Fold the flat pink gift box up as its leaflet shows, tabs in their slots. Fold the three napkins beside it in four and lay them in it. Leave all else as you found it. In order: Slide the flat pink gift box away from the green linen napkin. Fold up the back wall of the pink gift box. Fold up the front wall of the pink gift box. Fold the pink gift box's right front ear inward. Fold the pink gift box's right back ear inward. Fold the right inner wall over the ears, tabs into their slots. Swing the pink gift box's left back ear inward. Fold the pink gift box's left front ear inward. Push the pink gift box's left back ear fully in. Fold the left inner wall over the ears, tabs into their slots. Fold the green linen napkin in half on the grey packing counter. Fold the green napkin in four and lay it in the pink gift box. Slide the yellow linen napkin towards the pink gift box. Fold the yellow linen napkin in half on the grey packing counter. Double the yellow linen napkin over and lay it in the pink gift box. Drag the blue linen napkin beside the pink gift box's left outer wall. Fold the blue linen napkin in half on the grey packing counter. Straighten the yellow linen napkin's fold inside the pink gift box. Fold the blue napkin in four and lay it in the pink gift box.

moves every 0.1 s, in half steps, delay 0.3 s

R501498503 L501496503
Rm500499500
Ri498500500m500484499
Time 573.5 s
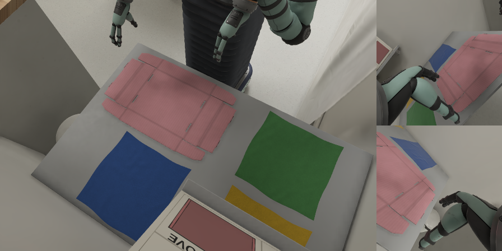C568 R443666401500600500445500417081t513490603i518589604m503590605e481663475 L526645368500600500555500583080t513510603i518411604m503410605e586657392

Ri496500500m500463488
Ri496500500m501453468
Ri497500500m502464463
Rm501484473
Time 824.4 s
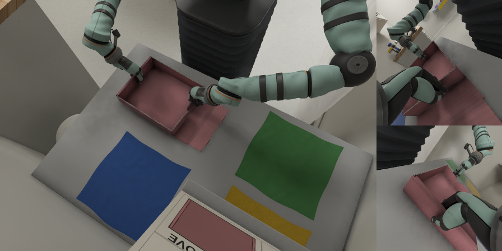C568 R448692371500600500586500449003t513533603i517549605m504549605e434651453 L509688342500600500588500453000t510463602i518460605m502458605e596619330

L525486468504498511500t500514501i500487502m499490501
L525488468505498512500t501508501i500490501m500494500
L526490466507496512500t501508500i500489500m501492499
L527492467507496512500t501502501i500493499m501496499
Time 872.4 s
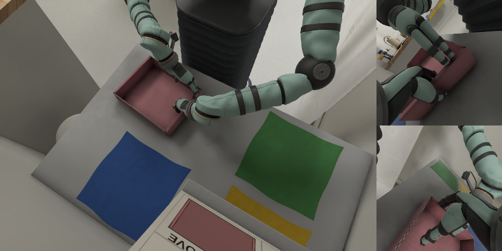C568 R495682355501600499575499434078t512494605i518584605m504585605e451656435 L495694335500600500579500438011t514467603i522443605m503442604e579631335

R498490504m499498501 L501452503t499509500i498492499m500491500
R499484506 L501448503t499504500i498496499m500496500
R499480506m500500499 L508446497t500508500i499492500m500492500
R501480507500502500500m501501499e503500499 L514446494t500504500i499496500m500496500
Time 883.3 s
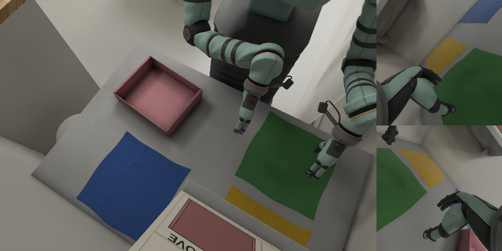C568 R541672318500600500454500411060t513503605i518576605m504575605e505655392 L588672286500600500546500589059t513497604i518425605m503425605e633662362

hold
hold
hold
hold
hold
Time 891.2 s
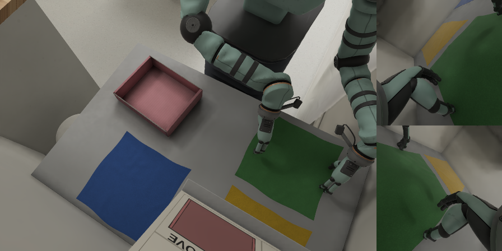C568 R557693308500600500473500404060t513503605i518576605m504575605e505631374 L607694278500600500552500585059t513497604i518425605m503425605e630662367

R498502504 L499502502
R501500503
Lm500499501
hold
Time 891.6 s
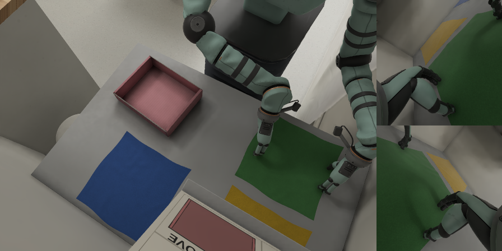C568 R557696308500600500473500404060t513503605i518576605m504575605e506631374 L607696278500600500552500585059t513497604i518425605m503425605e630662368

hold
Rt500499500 Lt500496500i500503500m500501500
Rt501512500i500492500m500495500 Lt500490500i500507500m500503500
Rt502526497i500483499m500491499 Lt501484500i500511500m500505500
Rt503536493i499477497m500487498 Lm500506500
Rt502528493i499481496m500487498 Lt500492500m500506500
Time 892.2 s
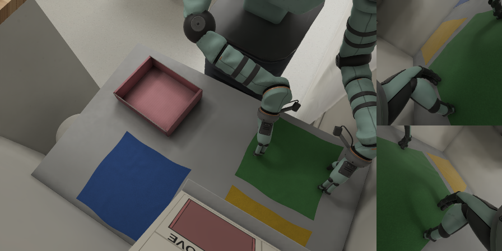C568 R558696308500600500473500404060t512503605i518576605m504575605e506631374 L607696278500600499552501585057t513495604i518426605m503425605e630662368

R499500502t500511497i500489498m500488499 Lt500496499i500503500m500506500
Rt499498501i500497500m500492500 Li500503500
Rt499493503i500501501m500497501 Lt500500499i500501500
Rt499485504i500509502m500506502 Lt500505500i500497500m500499500
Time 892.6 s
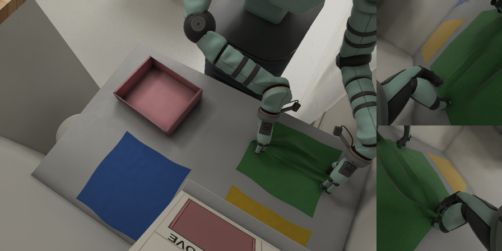C568 R558696308500600500473500404008t515536599i517552602m504561603e507631374 L607696278500600500552500585037t513483604i518436605m503432605e631662368

Rt499478504i501517503m500513502 Lt500509501i500493500m500495500
Rt499478503i501518502m500515502 Lt500510501i500492500m500494500
Rt499481501i501516501m500513501 Li500493500m500495500
Rt500486499i500512499m500509500 Lt500506500i500495500m500496500
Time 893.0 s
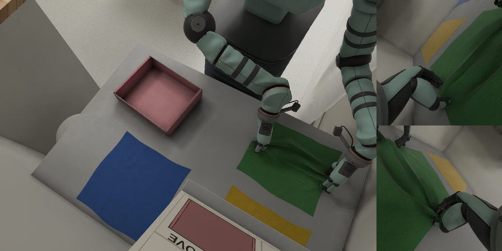C568 R558696308500600500473500404018t513527603i517555604m504558604e506631374 L607696278500600500552500585036t513484604i518436605m503434605e630662368

Rt500490499i500508499 Li500499500
Lt500503500m500498501
Rt500501500i500499500m500501500 Lt500496500i500502500m500501500
Rt501517499i500488500m500495500 Lt501485499i500509500m500505500
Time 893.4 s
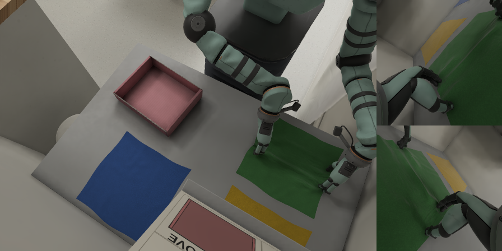C568 R558696308500600500473500404055t513505604i518573605m504572605e506631374 L607696278500600500552500585051t513492604i518428605m503428605e630662368

Rt502532496i499479499m500490499 Lt502473496i500516499m500508499
Rt503540490i499474496m500485498 Lt502470493i499519497m500511499
Ri500479495m500486498 Lt501482496i500513498m500510499
Rt501511497i500489498m500489499 Lt500496499i500505499
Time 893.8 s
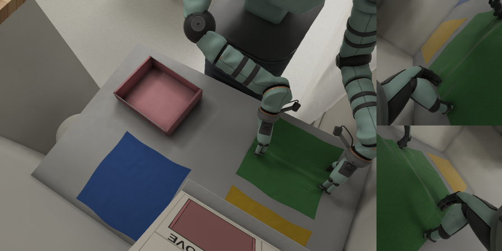C568 R558696308500600500473500404048t513510604i518569605m504571605e506631374 L607696278500600500552500585041t513486604i518433605m503430605e630662368

Rt499496504i500498501m500494501 Lt499505503i500500501m500504501
Rt499493504i500500501m500499501 Lt499507503i500498501
Rt498486504i500506501m500505501 Lt499512503i500493501m500497501
Rt499480504i500514502m500511502 Lt499517502i500488501m500492501
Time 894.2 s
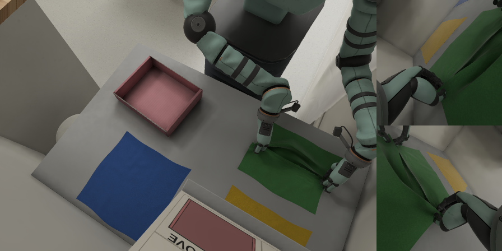C568 R558696307500600500473500404001t515539598i517551603m504555603e506631374 L607696278500600500552500585008t514465600i517448603m503441604e630662368

Rt499480503i500515502m500512502 Lt499517502i500488501m500491501
Rt499484501i500514501m500510501 Lt499513501i500490501m500492501
Rt500488500i501510500m500507500 Lt500510501i500493501m500494501
Rt500491500i501507500m500505500 Lt500507500i500495500
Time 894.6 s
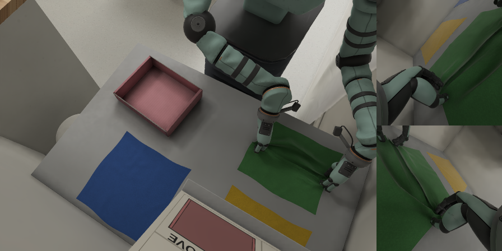C568 R558696308500600500473500404023t513523604i517558605m504560604e506631374 L607696278500600500552500585027t513479604i517440605m503438605e630662368

Rm500504501 Lm500497500
Rt500503500i500500501m500501500 Lt500494500i500501500m500501500
Rt501516499i499492500m500496500 Lt501481497i500510499m500505499
R499500502500498500500t502529494i499483498m500491499 Lt503469492i500519497m500510498
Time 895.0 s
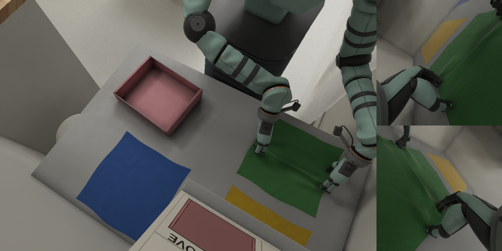C568 R558696308500600500473500404047t513509604i518570605m504568605e506631374 L607696278500600500552500585046t512490605i517431605m503432605e630662368

Rt503537487i499475494m500487497 Lt504464487i500523494m500512497
Rt503530487i500478493m500487497 Lt502477491m500510498
Rt501513496i500489497 Lt500494499i500506499
Rt500503501i500494499m500496500 Lt499501502i500503500m500502501
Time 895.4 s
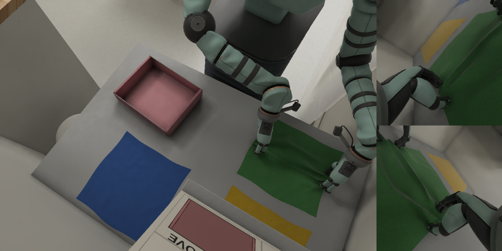C568 R558696307500600500473500404020t514528602i517559604m504563604e506631374 L607696278500600500552500585014t514469601i517444604m503439604e630663368

Rt500497503i500497500m500500501 Lt499506503i500501500m500499501
Rt499486505i500503501m500504502 Lt498514505i500495502m500496502
Rt498479506i500507501m500506502 Lt498519505i500491502m500494502
Rt498481505i500509502 Lt499516504
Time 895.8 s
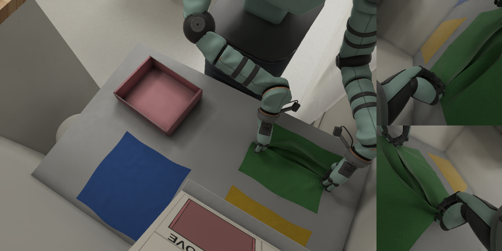C568 R558696308500600500474500404000t515541598i517552604m504554603e506631374 L607696278500600500552500585000t515461599i518449603m503446603e630662368

Rt499488502i500508501 Li500493501m500496501
Rt500493501i500506501m500502501 Lt500506501m500497501
Rt500495501 Li500499501
Rt500499500i500500501m500498500 Lt500501500i500502500m500501500
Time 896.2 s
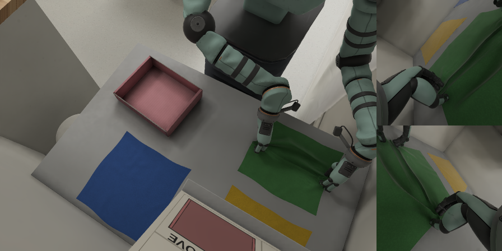C568 R558696308500600500474500404023t513523604i518558605m504559605e506631374 L607696278500600500552500585023t513478604i518442605m503441605e630662368

Rt500506499i500498500m500499500 Lt500495499i500501500m500501500
Rt501513497i500493498m500497499 Lt501488498i500505499m500503499
Rt502519495i500489497m500495498 Lt502483496i500508498m500504499
Rt502520493i500487496m500494498 Lt502481494i499511497m500506498
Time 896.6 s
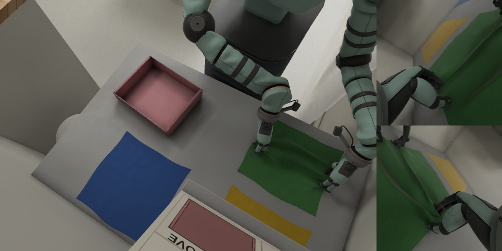C568 R558696308500600500474500404027t513520604i517561606m504559605e506631374 L607696278500600500552500585026t513479604i518441605m503440605e630662368

Rt503523490i500485495m500492498 Lt502477490i499515495m500509497
Rt502518491i499487495m500492498 Lt502481490i499514495m500509497
Rt502517491i499486495m500493498 Lt502484492m500507498
Rt502518490i499483494m500493498 Lt502483491i500516494m500506499
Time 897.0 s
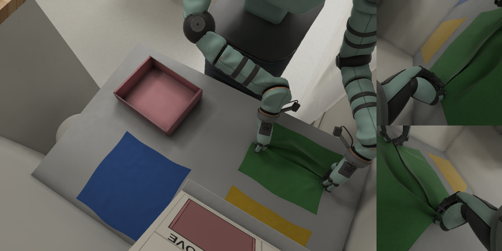C568 R558696307500600500474500404000t514539599i518551603m504553603e506631374 L607696278500600500552500585001t514461600i517449603m503447603e630663368

Rt503519489i500481493m501492498 Lt502480489i500518493m501507498
Rt503521488i500480492m501491497 Lt503479488i500520492m501508498
Rt503522487i498480491m501491496 Lt503478487m501508497
Ri497480491m500491496 Li500521490m500509496
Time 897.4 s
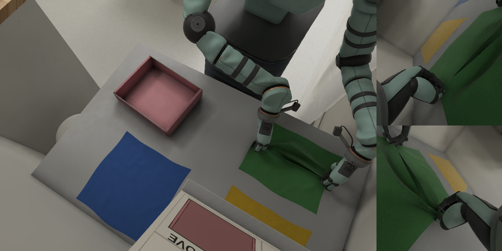C568 R558696308500600500474500404000t515540600i519551604m503550603e506631374 L607696278500600500552500585000t515460600i516448604m503450603e630662368

Rt505521487i502478490 Lt501477486i498522490m500509496
hold
Rt504521487m500491496
Li498523490
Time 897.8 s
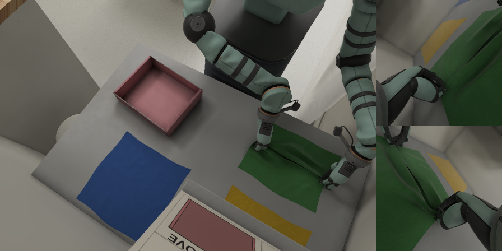C568 R558696308500600500473500404000t513542599i519550604m504548604e506631374 L607696278500600500552500585000t518459600i520448605m504455602e630662368

hold
Rm501491496 Lt502477485
Rt504521487i498478490 Li500524489
Lm501505498
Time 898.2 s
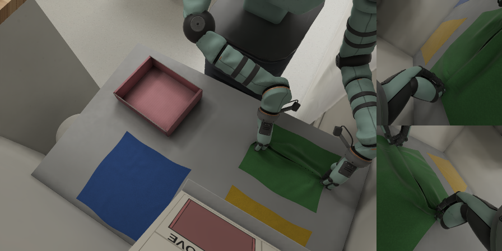C568 R558696308500600500474500404000t513542599i518551605m503548604e506631374 L607696278500600500552500585000t516458600i516448605m503455602e630662368

hold
Rt504522487m501490495 Lm500504498
hold
R499498502 L499498502
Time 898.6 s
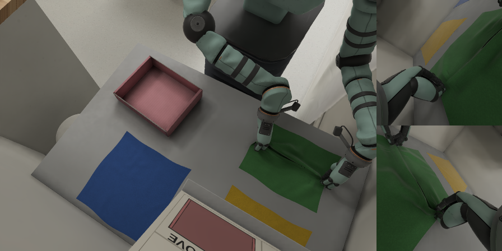C568 R558696307500600500473500404000t513542600i519550605m503548604e506631374 L607696278500600500552500585000t518458600i518447605m504457602e630662368

R499492502t504522486i497478489 L499492502t500477486
R498484504m501489495 L498484504i499525489
R496478505i497477489 L497478505m500503499
R492476507 L495476506t500477485i499526488
R489472508e482490496 L489472508i500527488
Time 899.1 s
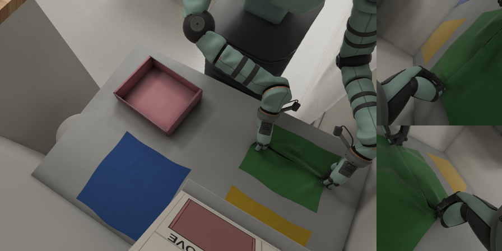C568 R558695307500600500474500404000t513543600i519550605m503548605e505630374 L607695278500600500552500585000t518457600i518447605m504459601e631662368

R487470509m500489494e478478487 L487468509
R484468510e474472485 L485466508m501503499
R484468510e473480491 L482468509i500527487
R484468510e476484495 L484468510t501477485
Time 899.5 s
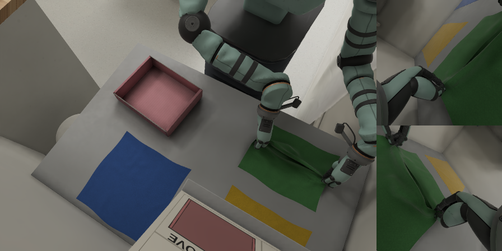C568 R556690308500600500473500404000t513543600i519550605m504548605e501628372 L605690279500600500552500585000t517457601i516447606m503460601e631662367

R487474509e479482492 L487474509i500528487
R493486505e492486494 L493486505m500502499
R496494503 L498494504
hold
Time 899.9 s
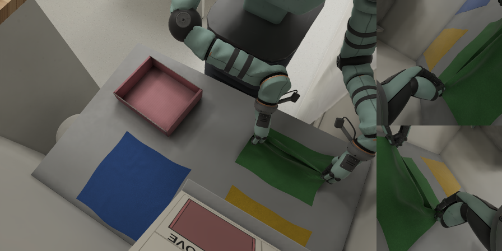C568 R553684310500600500474500404000t513543600i519550605m503548605e495623371 L602684280500600500552500585000t518456600i517446606m504461601e631662366

hold
Lt500477484
hold
hold
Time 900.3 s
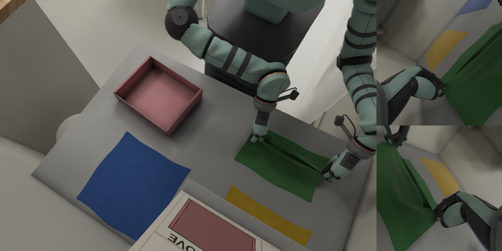C568 R552683310500600500473500404000t513543600i519550605m503548605e494623370 L601683281500600500552500585000t518456601i517446606m504462600e631662366

R495490506503502499500 L493490505503500499500
R487484509 L487482509504500497500
R481480511504504500500e478480494 L481478511504500497500
R479478512505504498500e477468489 L479478512505500498500
R478476514505504498500e475472492 L478476514506500496500
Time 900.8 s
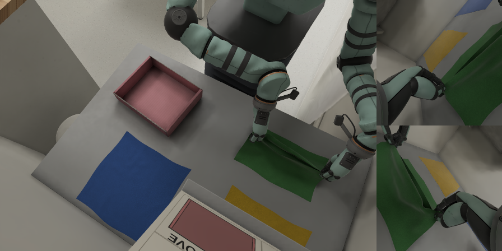C568 R551681311500600501473501404000t513543600i519550605m503548605e493622370 L600681281501600501552498585000t518456601i517446606m504462600e630662365

R475474514508504497500 L477474515506500496500
R474472516508504497500 L474472516506500496500
R473472518508506497500 L472472517506500496500
R472472517508506497500 L470470516507502495500
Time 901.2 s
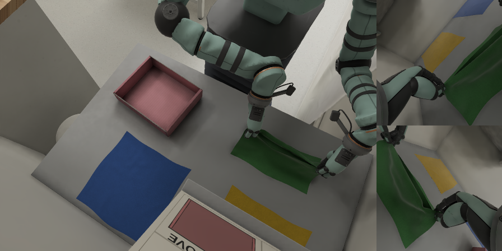C568 R546677314502600506470506405000t513543600i519550605m503548605e487617369 L595677284503600506552493585000t518456601i517446606m504462600e629663362

R469472518510506498500 L469470518509502495500e476500472
R466470519511506496500 L466470519509500495500
R466470519511506496500 L466472519510500494500
R468472520511506496500 L467472522510500494500
